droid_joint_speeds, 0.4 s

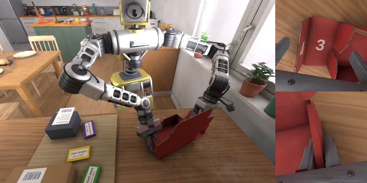R joints 87 25 -125 106 -150 59 -72, 488 -91 24, 62 4 -78, 7 -100 0, 13. L joints 77 46 -91 95 86 -68 53, 475 168 79, 6 -23 -97, 7 -97 24, 110. Torso joints 407. Base. Camera 738 -285 564, -74 32 -59, 40 92 1

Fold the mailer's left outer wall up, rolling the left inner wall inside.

[0.07, -0.02, -0.05, 0.03, 0.03, -0.01, 0.04, 0.88, -0.02, -0.35, -0.22, -0.20, -0.22, -0.01, 0.23, 0.00, -0.002, 0.000, 0.000, 0.000]
